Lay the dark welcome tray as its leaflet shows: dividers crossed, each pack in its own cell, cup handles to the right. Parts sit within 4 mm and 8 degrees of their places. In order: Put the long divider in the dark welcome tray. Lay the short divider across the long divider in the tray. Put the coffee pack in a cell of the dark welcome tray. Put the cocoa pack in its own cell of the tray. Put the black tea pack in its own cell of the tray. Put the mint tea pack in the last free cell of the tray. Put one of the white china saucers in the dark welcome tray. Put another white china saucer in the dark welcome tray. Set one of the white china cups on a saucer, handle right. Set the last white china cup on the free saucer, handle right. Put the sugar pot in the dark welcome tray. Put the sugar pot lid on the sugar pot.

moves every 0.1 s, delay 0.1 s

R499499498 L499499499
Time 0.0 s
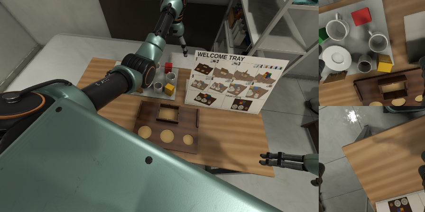C562 R602614254500600500411500546126t500425646i512574647m488574647e629548180 L517615395500600500589500454126t500575645i512426647m488426647e482583328

R499497498 L499497499
R499491498e500492500 L499491499e500491501
R499483498e500484500 L498483499e500483501
R499476498e500478500 L498476499e500476501
R499471498e500475500 L498471499e501473502
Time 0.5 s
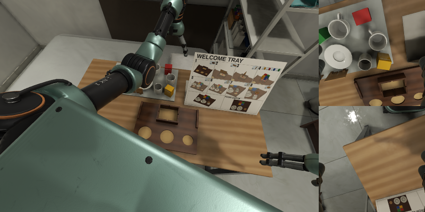C562 R602614254500600500411500546126t500425646i512574647m488574647e629549180 L517614395500600500589500454126t500575645i512426647m488426647e482584328

R499472498e500476500 L499473499e501474501
R499475498e500477500 L499476499e500476501
R500478498e500478500 L499479499e500477500
R500478498e500478500 L499477500e500476501
R499476498e500477500 L498476500e500476501
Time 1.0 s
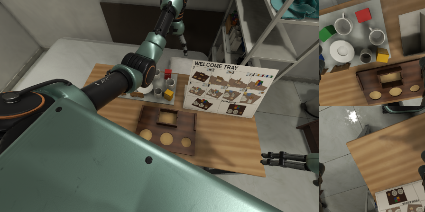C562 R603613254500600500411500546126t500425646i512574647m488574647e629548180 L517613395500600500589500454126t500575645i512426647m488426647e482584329

R499477498e500479500 L498478499e500477501
R499480498e500480500 L498481499e500478500
R499486498e500483500 L499486499e500481499
L499493499
hold
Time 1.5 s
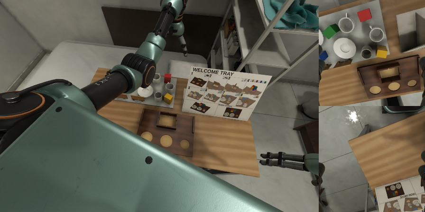C562 R602614254500600500411500546126t500425646i512574647m488574647e629548180 L517615395500600500589500454126t500575645i512426647m488426647e482584328

hold
hold
R499498498
L496500499500502500500t500496500i500504500m500504500
L488511501499510499500t500488500i500512500m500512500
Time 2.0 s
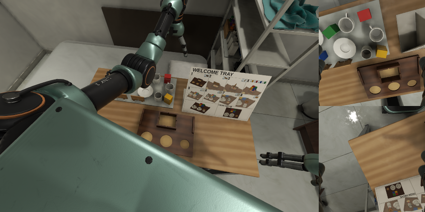C562 R602614254500600500411500546126t500425646i512574647m488574647e629548179 L517615395500600500589500454126t500575645i512426647m488426647e482583328

L479524503499518498500t500488500i500512500m500512500
L473532504499524497500t500490500i500511500m500511500
L470534503498526497500t500493500i500511500m500511500
L470533502499526497500t500494500i500511500m500511500
L469532500499527497500t500494500i500511500m500511500
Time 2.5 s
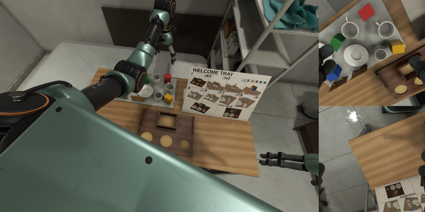C562 R602614254500600500411500546126t500425646i512574647m488574647e629548179 L506629396503600497567496426100t500560646i512443647m488443647e474590328

L468531499500528497500t500494500i500511500m500511500
L469529499500527497500t500493500i500511500m500511500
L468529498501527497500t500492500i500511500m500511500
L467528497501527497500t500491500i500512500m500512500
L466527496501527498500t500491500i500512500m500512500
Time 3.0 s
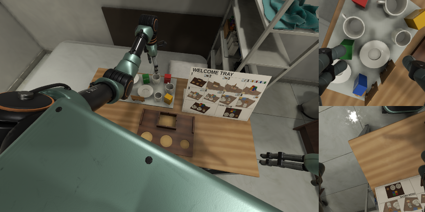C562 R602614254500600500411500546126t500425646i512574647m488574647e629548180 L490645396506600495523493403074t500550646i512459647m488459647e461598326

L466526495501526498500t500491500i500512500m500512500
L466525494501527497500t500492500i500512500m500512500
L466523493502527497500t500489500i500513500m500513500
L467521493502527498500t500488500i500513500m500513500
L467520493502526498500t500488500i500506500m500506500
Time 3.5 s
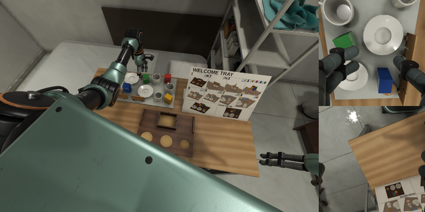C562 R603614254500600500411500546126t500425646i512574647m488574647e629548180 L475657394507600494480495402046t500538646i512475647m488475647e448604322

L466519492502527498500t500487499i500506499m500506499
L467517492502527498500t500487499
L467515491502527499500t500496499i500505499m500505499
L467514491503526499500t500490496i500510497m500510497
L467513490503527499500t500498500i500500501m500500501
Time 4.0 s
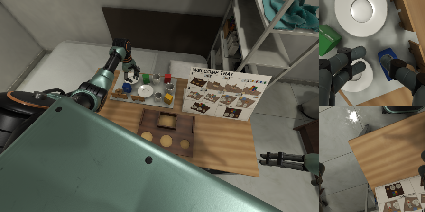C562 R603614254500600500411500546126t500425646i512574647m488574647e630548180 L458667391507600493437499422019t500521645i512484646m488484646e436606317

L467512490503527499500t500490497i500505498m500505498
L468510490502527499500t500502502i500495501m500495501
L468508490502527499500t500499500i500501500m500501500
L469505490503527499500t500502502i500496501m500496501
L470502490503527499500
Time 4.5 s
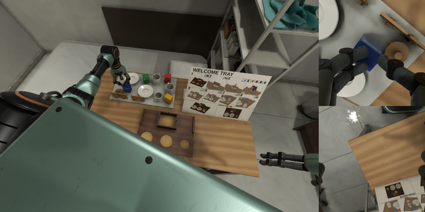C562 R603614254500600500411500546126t500425646i512574647m488574647e630548180 L442673386506600495408504460012t500516644i512487646m488487646e423607311

L471500490502526499500
L471499490502527500500
L471499490502527500500
L472499490502527500500
L473499490502527500500
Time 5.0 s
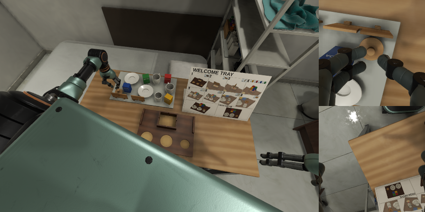C562 R603614254500600500411500546126t500425646i512574647m488574647e630548180 L427674381505600496400505508014t500516645i512485646m488485646e410604306

L474499491502527500500
L476499491502526500500
L477499491502526501500
L477499491502527501500
L477499492502527501500
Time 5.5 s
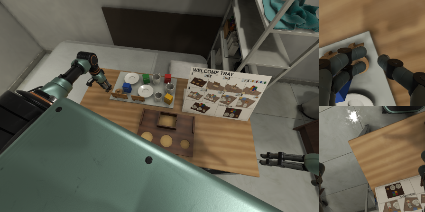C562 R603614254500600500411500546126t500425646i512574647m488574647e630548180 L412674377503600498418503558014t500516645i512485646m488485646e400598302

L478499492502526500500
L479499492501526500500
L481498493501527501500
L482499493501527501500
L483499493501527501500
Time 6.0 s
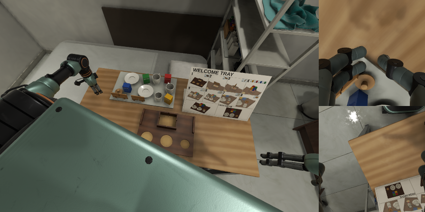C562 R603614254500600500411500546126t500425646i512574647m488574647e630548180 L402674373501600499455501589014t500516645i512485646m488485646e392592299

L484499493501525501500
L490499496501516501500
L496499498
L499499499500501500500
hold
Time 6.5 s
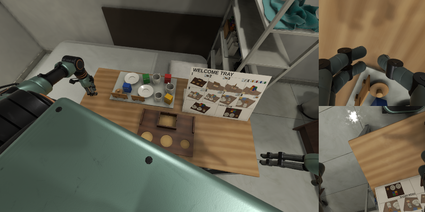C562 R603614254500600500411500546126t500425646i512574647m488574647e630548180 L396674372500600500482499598014t500516645i512485646m488485646e389588297

hold
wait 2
L500498498
hold
L500498498
hold
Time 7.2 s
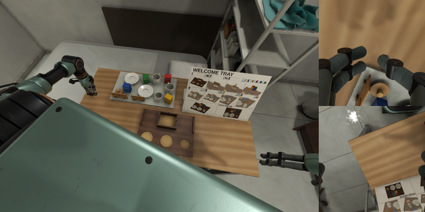C562 R603614254500600500411500546126t500425646i512574647m488574647e630548180 L396674371500600500482500598014t500516645i512485646m488485646e388587297

hold
hold
B497501496
B489504484
B477509467
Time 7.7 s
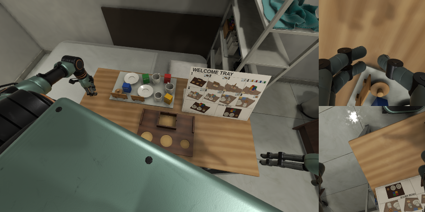C562 R603614254500600500411500546126t500425646i512574647m488574647e630547179 L396674371500600500482500598014t500516645i512485646m488485646e388587297

B465513451
B456517440
B451520432
B451521429
B454519433
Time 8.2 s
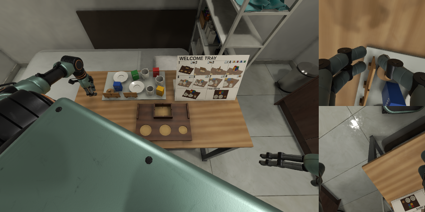C561 R602614254500600500411500546126t500425646i512574647m488574647e633548186 L396673371500600501482499598014t500516645i512485646m488485646e387586297

B460516442
B468512454
B480508470
hold
hold
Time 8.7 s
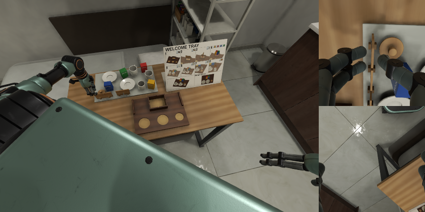C561 R603614255500600500411500546126t500425646i512574647m488574647e632548182 L397673372500600501482499598014t500516645i512485646m488485646e389587298

hold
hold
hold
hold
hold
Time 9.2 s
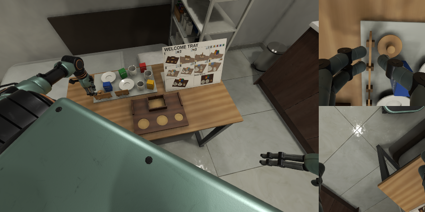C562 R603614254500600500411500546126t500425646i512574647m488574647e630547179 L396674371500600500482500598014t500516645i512485646m488485646e387587297

hold
hold
L501500500
L505504500500499500500
L508509500500498500500
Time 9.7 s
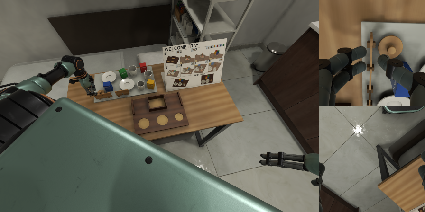C562 R603614254500600500411500546126t500425646i512574647m488574647e630547180 L396674371500600500482500598014t500516645i512485646m488485646e388587297

L507514500
L503518500
L501518499
L500514499
L500507499
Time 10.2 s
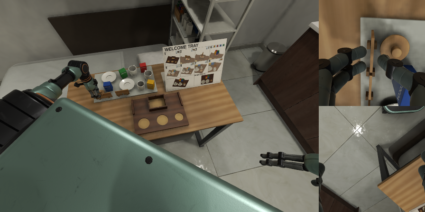C562 R603614254500600500411500546126t500425646i512574647m488574647e630548180 L399681372500600500480500598014t500516645i512485646m488485646e394595297

hold
hold
L499499499
hold
Lt500496500i500503500m500503500
Lt500495500i500504500m500504500
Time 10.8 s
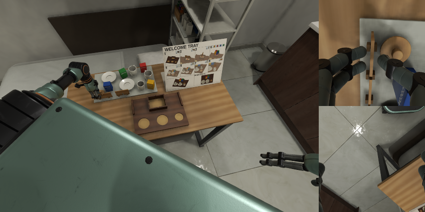C562 R603614254500600500411500546126t500425646i512574647m488574647e630548180 L399683372500600500480500598014t500516645i512485646m488485646e395596298

hold
Lt500495500i500504500m500504500
Lt500495500i500504500m500504500
Li500504500m500504500
Li500504500m500504500
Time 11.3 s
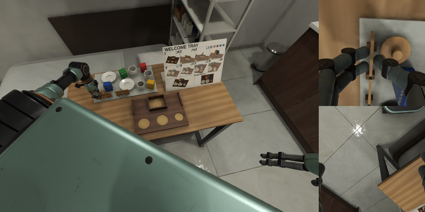C562 R603614254500600500411500546126t500425646i512574647m488574647e630548180 L399683372500600500480500598003t500510645i512490646m488490646e395596297

Lt500497498i500502499m500502499
Lt500491496i500505498m500505498
Lt500486493i500509496m500509496
L500498499t500485493i500510495m500510495
L500489499i500511495m500511495
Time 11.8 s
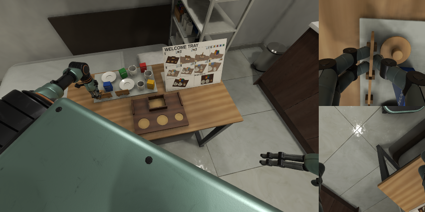C562 R603614254500600500411500546126t500425646i512574647m488574647e630548180 L399683372500600500480500598000t500508645i512491646m488491646e395596297

L501479499
L503468499
L510462498
L524463495
L538470493499500499500
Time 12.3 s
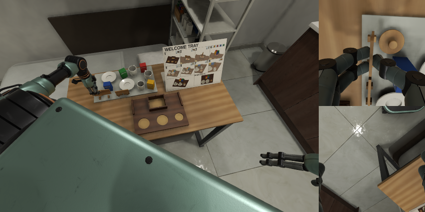C562 R603614254500600500411500546126t500425646i512574647m488574647e630547180 L401672372499600501480499598000t500507645i512491646m488491646e388587297

L547482492498500499500
L552491492
L553497492
L554498492499501500500
L553499492498501500500
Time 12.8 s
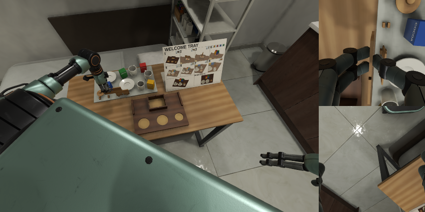C562 R603614254500600500411500546126t500425646i512574647m488574647e630547180 L421664368500600499480501598000t500507645i512491646m488491646e392592297

L554499492
L554499492499500499500
L553499492499500499500
L554499491
L553499491499500500500
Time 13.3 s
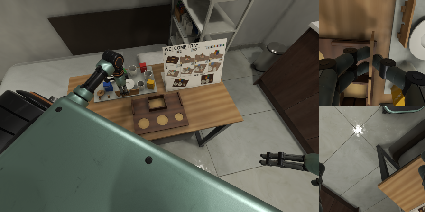C562 R603614254500600500411500546126t500425646i512574647m488574647e630547180 L452663364501600496481504598000t500507645i512491646m488491646e414612296

L553500492499500500500
L552501492499500500500
L553505492499500500500
L548511492499500500500
L534517494
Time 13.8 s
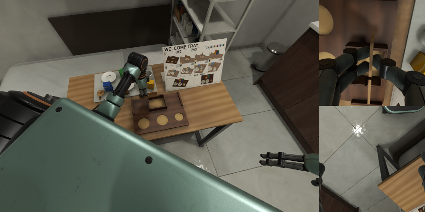C562 R603614254500600500411500546126t500425646i512574647m488574647e630547180 L480665360501600494481506598000t500507645i512491646m488491646e443622294

L519520496
L506514498500500499500
L500505499
L498500500
hold
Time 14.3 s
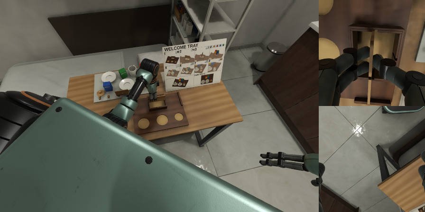C562 R603614254500600500411500546126t500425646i512574647m488574647e629547180 L490672358501600493481507598000t500507645i512491646m488491646e454623292

hold
hold
L499499500
L498499501
hold
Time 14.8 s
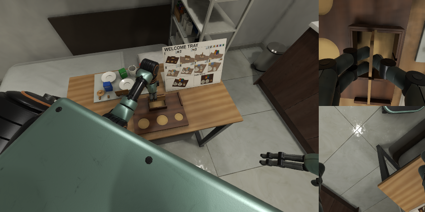C562 R603614254500600500411500546126t500425646i512574647m488574647e629547180 L490672359501600493481507598000t500507645i512491646m488491646e453623292

hold
hold
L500502500501500500500
L500506501502499500500
L500511500502499500500
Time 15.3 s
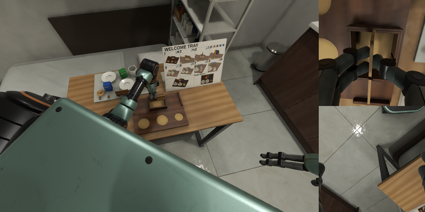C562 R603614254500600500411500546126t500425646i512574647m488574647e629547180 L490672359501600494481506598000t500507645i512491646m488491646e453623292

L499514499
L499519499
L499521499
L499518499
L499512499
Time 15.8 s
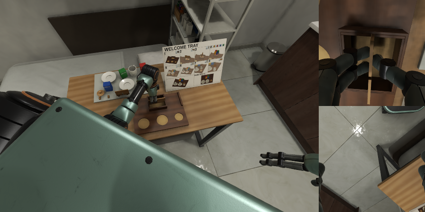C562 R603614254500600500411500546126t500425646i512574647m488574647e629547180 L490681359501600495480505598000t500507645i512491646m488491646e454623291

L499505500
hold
hold
Lt500493497i500506498m500506498
L499500500500501500500t500499500i500501500m500501500
Lt500502500i500498500m500498500
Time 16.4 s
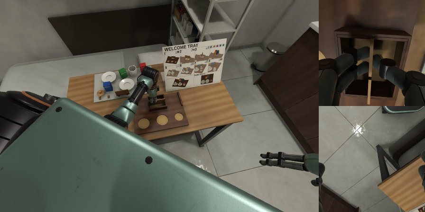C562 R603614254500600500411500546126t500425646i512574647m488574647e629547180 L490684359501600496480505598000t500507645i512491646m488491646e454623290

L499500499t500503500i500497500m500497500
Lt500504500i500496500m500496500
L500498499t500507500i500495500m500495500
L500489499
L497480500
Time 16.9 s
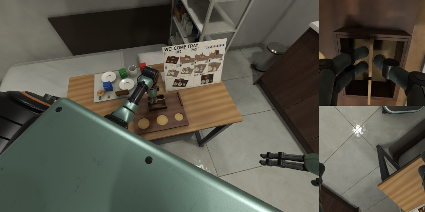C562 R603614254500600500411500546126t500425646i512574647m488574647e629547180 L490684359501600495481505598008t500512645i512487647m488487647e454623290

L483477504501500500500
L468479509
L454486513
L446491517501500500500
L443496517
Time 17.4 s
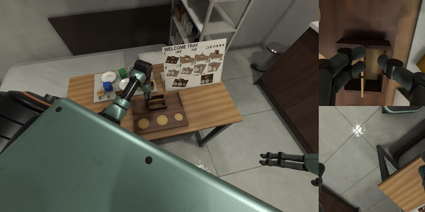C562 R603614254500600500411500546126t500425646i512574647m488574647e629547180 L482675362501600497481503598015t500516645i512484646m488485646e444622293

L444498517501500500500
L443498516
L444499515501499500500
L443499517502499501500
L445500516
